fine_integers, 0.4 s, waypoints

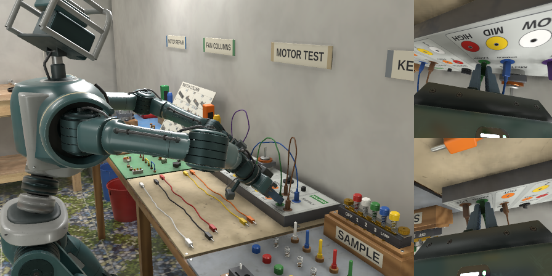R 598 -220 58, 72 1 -69, -1 100 0, 11. L 656 26 61, 63 -35 -69, 50 86 2, 11. Base. Camera -63 -1224 572, 38 89 -26, 92 -40 -1
59849,-21974,5784,-140,23335,34,1078,65608,2649,6103,6206,22660,-2413,1079,0,0,0

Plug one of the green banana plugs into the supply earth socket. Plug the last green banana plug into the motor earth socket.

59885,-21974,3913,-155,23608,52,0,65639,2564,4090,6256,22842,-2422,0,-35,-19,-3
